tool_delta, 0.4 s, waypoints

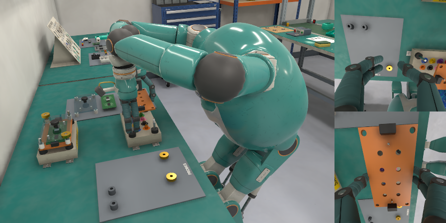R -133 430 929, 1 100 1, 96 -2 27, 91, tips 0 -54 146, 12 54 147, -12 54 147. L -124 396 688, 0 100 0, -27 0 96, 31, tips 0 25 146, 12 -23 147, -12 -24 147. Base. Camera 1347, -2 46 89, 100 5 0

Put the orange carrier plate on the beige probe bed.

R466498508501499499486t500513500i500491500m500491500 L500500500500500500501t500500500i500500500m500500500
